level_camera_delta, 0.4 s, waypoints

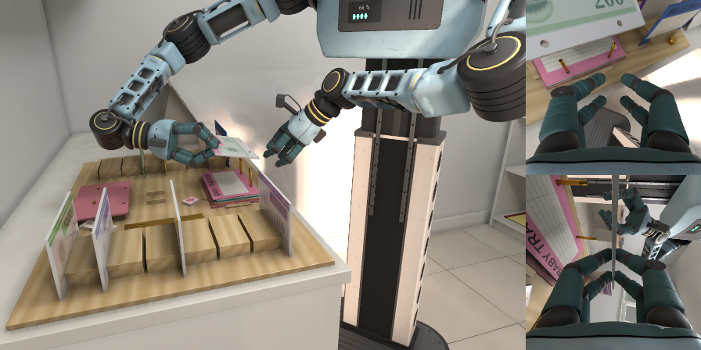R -112 214 764, 98 19 0, 19 -98 7, 0, tips 19 -6 130, 19 7 130, -19 6 131, -19 -7 130. L 26 254 839, -62 71 32, 20 -25 95, 19, tips 19 18 131, 19 -18 131, -19 -18 131, -19 18 131. Base. Camera 1140, -1 34 94, 100 2 0

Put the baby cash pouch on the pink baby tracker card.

R501526505501500498501t500533474i500456453m500454451r500544453 L500500500500500500501t500500500i500500500m500500500r500500499 B500500500
